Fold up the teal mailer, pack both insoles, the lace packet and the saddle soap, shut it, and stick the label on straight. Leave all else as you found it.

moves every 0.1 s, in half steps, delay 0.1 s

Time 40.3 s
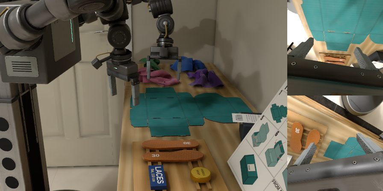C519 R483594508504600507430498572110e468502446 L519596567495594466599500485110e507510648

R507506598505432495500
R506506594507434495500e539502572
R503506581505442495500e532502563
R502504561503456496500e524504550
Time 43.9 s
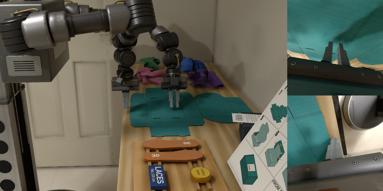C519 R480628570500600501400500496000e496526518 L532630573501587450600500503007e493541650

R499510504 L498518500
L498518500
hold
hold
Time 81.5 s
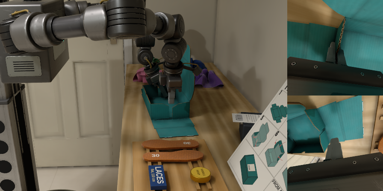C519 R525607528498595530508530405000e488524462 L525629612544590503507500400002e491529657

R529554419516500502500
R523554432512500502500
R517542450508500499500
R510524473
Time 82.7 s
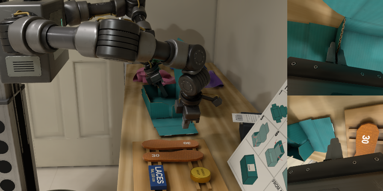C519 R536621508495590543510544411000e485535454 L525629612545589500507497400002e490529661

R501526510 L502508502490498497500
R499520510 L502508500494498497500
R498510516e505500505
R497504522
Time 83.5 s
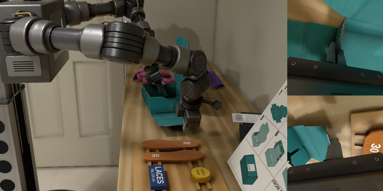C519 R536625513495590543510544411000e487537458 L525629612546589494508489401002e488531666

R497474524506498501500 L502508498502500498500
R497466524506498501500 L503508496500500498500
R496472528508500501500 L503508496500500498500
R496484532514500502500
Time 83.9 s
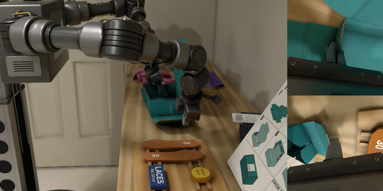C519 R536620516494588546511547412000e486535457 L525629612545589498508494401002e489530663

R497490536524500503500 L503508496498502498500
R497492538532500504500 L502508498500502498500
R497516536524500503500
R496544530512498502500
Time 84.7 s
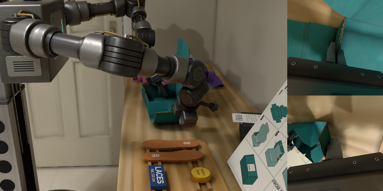C519 R534626528492577563510564423000e486546457 L525629612545590500508496400002e490530661

R499492508503500496500 L502508498506500499500
R501484510497500492510 L502508498506500499500
R502474514492500483500
R502470516489502474534 L502508500504500497500
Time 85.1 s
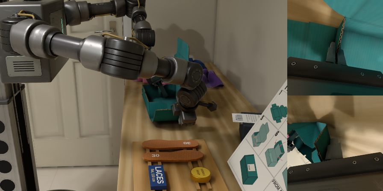C519 R534625530494577563512564424000e486547456 L525629611544590502508498400002e490529659

R501468520486502470500
R501472520482502469537
R503474521482504469500e500468498
R503474521484506470532 L502510502503500496500
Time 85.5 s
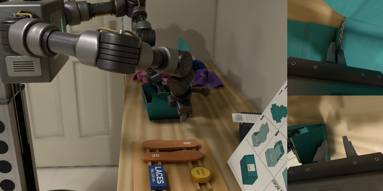C519 R534619533511583555522552417048e484542453 L525629611544590503508499400002e490529658

R504468513490504472500
R505460507493502479500
R504474501498502488500
hold
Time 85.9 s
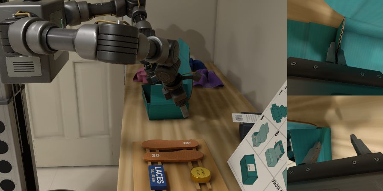C519 R535613535528583547528540413079e484536452 L525629611544590503507499400002e490529658

hold
R502500502500500502500
R502500502
hold
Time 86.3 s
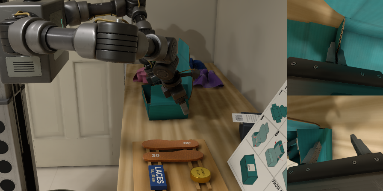C519 R535611535532583547528539412079e484536452 L525629611544590503508500400002e490529658

hold
hold
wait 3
R487502520504502501500
R477504539510502501500
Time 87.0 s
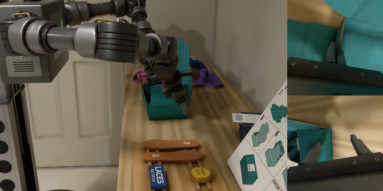C519 R535611536531583547528539412079e484535452 L525629611544590503508500400002e490529658

R479508548514498502500
R492508545514496502488
R497508538512494502500
R497506534510496499477
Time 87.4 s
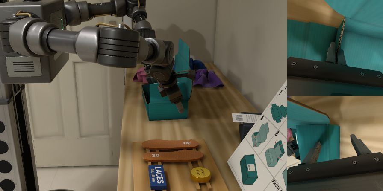C519 R532612544530579553528546416077e484540453 L525629611544590503507500400002e490529658

R496506528508496501500
R497508522504498501488
R495504522502498500500
R496506516500500500488
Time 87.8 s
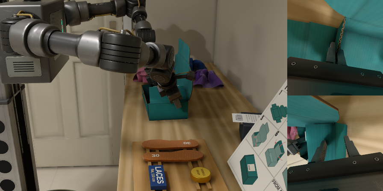C519 R531612549528576559530551420047e485543455 L525629611544590503508500400002e490529658

R496506518504498501500
R499512510504498501490
R497512506498498500500
R496518497490502501496
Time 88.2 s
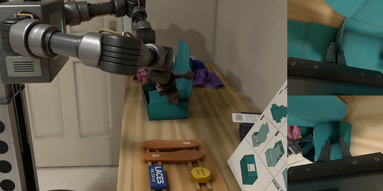C519 R530612552528574561531554421022e485544455 L525629611544590503507500400002e490529658

R496520497482506502500e515482524
R496520499476510501500e523472539
R496522499472510500500
R496522499472510500500
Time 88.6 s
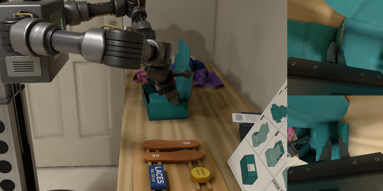C519 R530613552532579552527545415019e488540460 L525629611543590503507500400002e490529658

R496522499472510500500
R496524499472510500500
R496526499472510500500
R496528499471510502506
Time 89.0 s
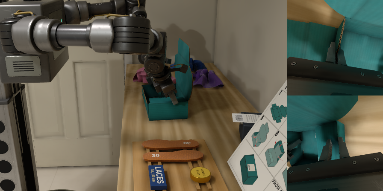C519 R530613552537586535521529407018e493534471 L525629611544590503507500400002e491529658

R496532499471510502500
R496536501471510502500
R500532502472510500500
R502524502474510499507
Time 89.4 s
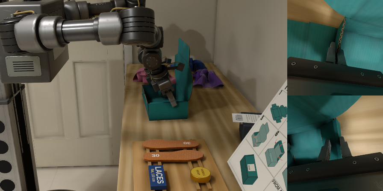C519 R529616553540590517514512402025e496531485 L525629611544590503507500400002e490529658

R501528504
R501536504492504499508
R501542504
R501542504498500500490
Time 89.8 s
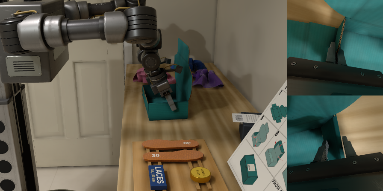C519 R529622554541591504509501400040e498532496 L525629611544590503507500400002e490529658

R502528498
R503514492498500498481
R503504490499502494500e500498500
R503504492497502492490e501498506
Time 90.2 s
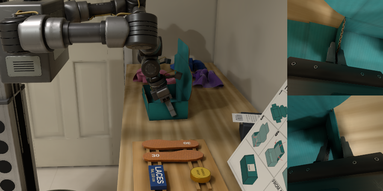C519 R529627553542591504509500400027e498536497 L525629611544590503507500400002e490529658

R503502490495502491490e503496510
R503504490493502493490
R503502492495504495490
R503502494494504497492
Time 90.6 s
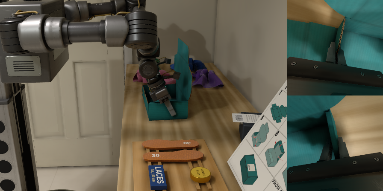C519 R529627552546589503509499400016e498535497 L525629611544590503507500400002e491529658

R503502496494502499494
R504502501494502499495
R504504501496502499495
hold
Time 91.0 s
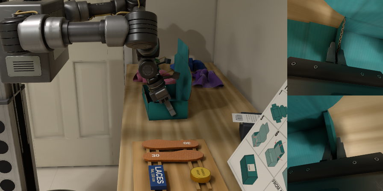C519 R529627551547588503508499400009e498535497 L525629611544589503508500400002e491529658

hold
R502508500496502499509
R502514500
R502520500
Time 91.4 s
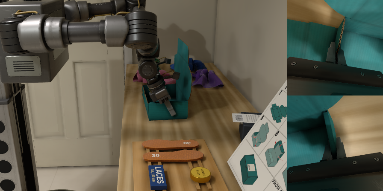C519 R529627551547588503508499400009e498535496 L525629611544589503508500400002e491529658

R502524500496502499509
R502526500
R504524501
R506524501
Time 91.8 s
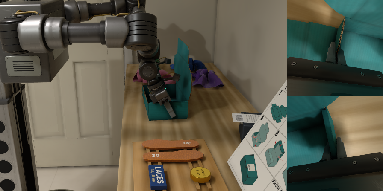C519 R528629551545589502508498400010e498536497 L525629611545589503508500400002e491529658

R506524501
hold
hold
R506514501501500492500
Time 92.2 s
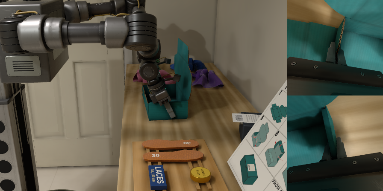C519 R528629551544590502508498400010e498537497 L525629611545589503508500400002e491529658

R504506503505500493500 L502508500500500498532
R504504503
hold
hold
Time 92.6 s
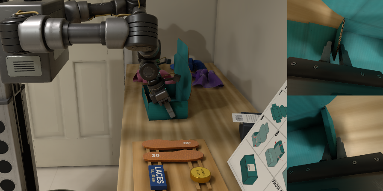C519 R528629551544590504508500400010e498537496 L525630611544590503508500400028e491529657

hold
R504506501
L498502502
L484474500
L470444500500500498500
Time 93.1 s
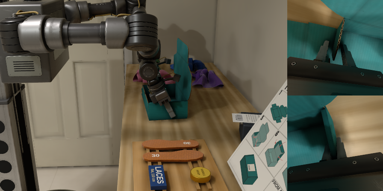C519 R528629552544590504509500400010e498537496 L524629611544590504508500400034e491529658

L465426503498500500500e486436512
L466426512495500505489e477436533
L479444534486504512500e461456582
L492464557479506519480
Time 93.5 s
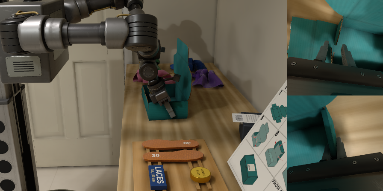C519 R528629551544589504509500400010e498537495 L517614613543590501507497400030e488518661

R504506501499500494500 L499472568472506525500
L501476571472506525494
L501480569473506523500
L503486569475506523494
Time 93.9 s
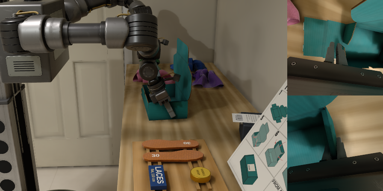C519 R528629552545589504509500400010e498537495 L517609627527595482505480402006e475516686

L504500575475506523500
L507518582475504523500
L510538578479502519500e476532531
L511550570484502514500e490530515
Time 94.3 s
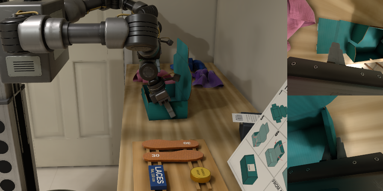C519 R528629552545589504509500400010e498537495 L518610643511593464506463407000e463522701

L508550558490502511500
L508540545493500507500
L505522525
hold
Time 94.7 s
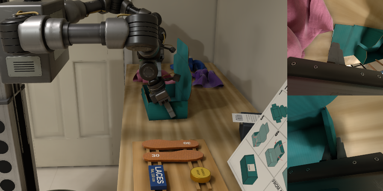C519 R528629552544589504509500400010e498537495 L520619655504590457508456410000e462528703

R502506498
hold
hold
L502502500
R502506498503500494490 L498504500
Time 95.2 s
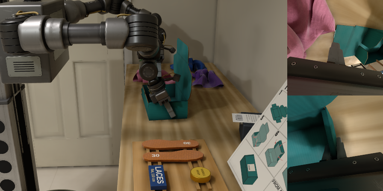C519 R528629552545589504509500400010e498537495 L519619655504590457508457410000e462528703

R502506498509500495500 L495512495500498502500
R503506496513500496500 L493520491
R503508496515500496500 L498526488500498500500
R503506496515502496500 L502526488
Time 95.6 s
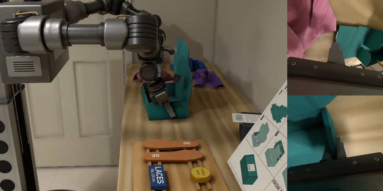C519 R528629551544589508509505401009e498537492 L519621654504590457509457410000e462530703

R502506498511500495500 L502522488
R502506500507500495500 L502514486
L502506482
L503500480
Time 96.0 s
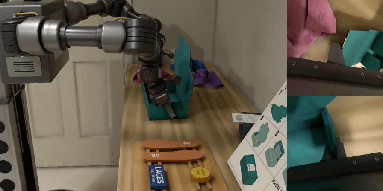C519 R528629551544589514508512401009e497539486 L519626652504590457509457410000e464533702

R502506500499500494500 L502494484498500500500
R502506500497500494500 L502490486496502499500
R504506503497500494500 L502484486494502499500
R504506503499500494500 L502478482
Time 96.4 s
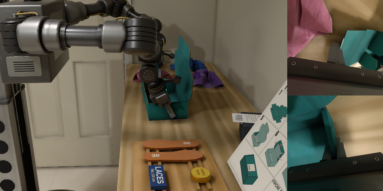C519 R528629551544589512508510401009e497538487 L519625649505590456510456411000e464533702

R504506503499500494500 L503468480496500499500
R504506503499500494500 L501468476494500499500
L502478472490502501500
R504506503501500494500 L503486466482502500500
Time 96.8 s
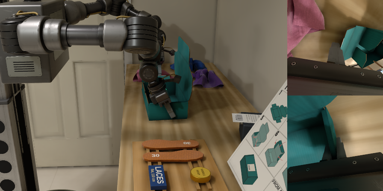C519 R528629551544589509508506401009e498538490 L519619646505588453510453412000e463531703

L505488462470500498500
R504506503501500494500 L505504464470500496500
R504506503499500494500 L504532470482500498500
L504550472
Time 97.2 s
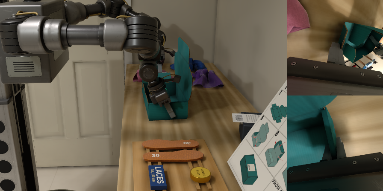C519 R528629551544589508508505400009e498538491 L520617639506579439508439422000e461535705

L502552470
L503536474
R503506504503500494500 L502518484496500499500
R503506504499500494500 L503500490496500497500
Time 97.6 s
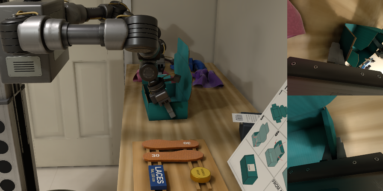C519 R528629551544589507508504400009e498537492 L520626635506577437508437423000e464542702

R503506504495500493500 L501488492501500494500e500484502
L504478488508500487510e495478505
R504506501497500494500 L504472484515498480500e493472509
L504470482521498477534e495472507
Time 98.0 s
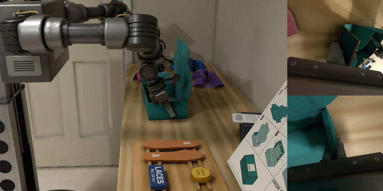C519 R528629551545589505509501400009e498537494 L521624633510577437505437423000e464540703

L506470483524498475500e500468500
L506474483524496475540e505474493
R504508501 L509476481524496473531
L508472483520496474538
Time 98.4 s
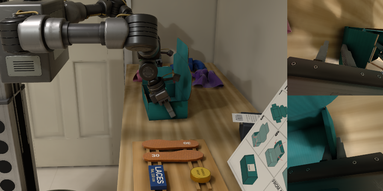C519 R528629552545589504509500400009e498537495 L522618629526583451497450414042e463534703

L507464491515496478500
L506466499510496485500
L504482501
hold
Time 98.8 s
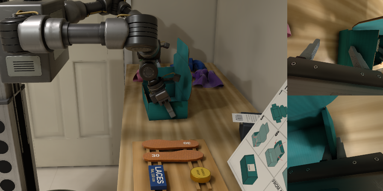C519 R528629552545589504509500400009e498537495 L523612627540583462493461408079e464530702

hold
L501502478494502499500
L501502460490504499500
L502506452486506498500
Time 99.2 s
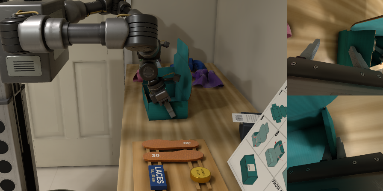C519 R528629552545589504509500400009e498537495 L523611626541582461492460409079e464530702

L506508456484508498488
L503508464488506498500
L502504468490504499479
R502506498501502494500 L502504472492504501500
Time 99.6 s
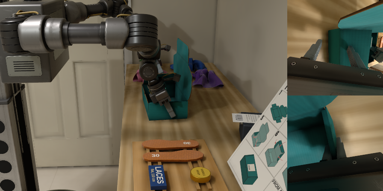C519 R528629552545589504510500400009e498537495 L524612617540578451488452413067e466534700

L501506478496504501488
L499504478498502500500e512500487
R504506501 L498506484498500500488e512500487
L496506481496502499500
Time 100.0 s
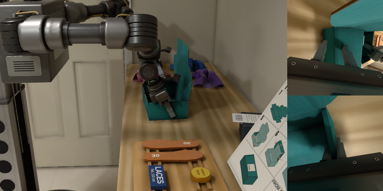C519 R528629551544590504509500400009e498537495 L524612613539575447486448415041e468536699

L497512492498502500490
L496514497502500500500
L496518503510498503496
L496520503518494504500
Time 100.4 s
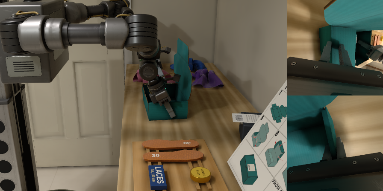C519 R528629551544590504509500400009e498537495 L524612610540574446485447417021e468536698

L496520501524490505500
L496520501527490506500
L496518501529490506500
L496516501527490506500
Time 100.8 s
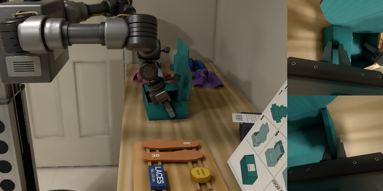C519 R528629551544590504509500400009e498537495 L523614610542581459491459409018e473532692

L498514502527488506500
L498516502526488505500
L498518502527490506506
L498522502527490506500
